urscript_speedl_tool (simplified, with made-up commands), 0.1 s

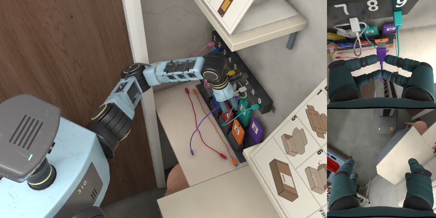R -128 675 122, 0 100 0, 49 0 87, 112, tips 19 -66 131, 19 66 131, -19 66 131, -19 -66 131. L 172 928 706, 30 95 7, 21 1 -98, 9, tips 19 12 107, 19 -13 107, -19 -5 108, -19 6 108. Base. Camera 1240, -5 80 60, 100 6 0

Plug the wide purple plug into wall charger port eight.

right: speedl(in_tool([0.000, 0.000, 0.000, 0.00, 0.00, 0.00]), a=5)
right: rq_move(0)
right: set_thumb([0.000, 0.000, 0.000])
right: set_index([0.000, 0.000, 0.000])
right: set_middle([0.000, 0.000, 0.000])
right: set_ring([0.000, 0.000, 0.000])
left: speedl(in_tool([0.044, 0.000, 0.070, 0.06, -0.38, -0.25]), a=5)
left: rq_move(255)
left: set_thumb([0.000, 0.000, 0.000])
left: set_index([0.000, 0.000, 0.000])
left: set_middle([0.000, 0.000, 0.000])
left: set_ring([0.000, 0.000, 0.000])
set_base([0.000, 0.000, 0.00])
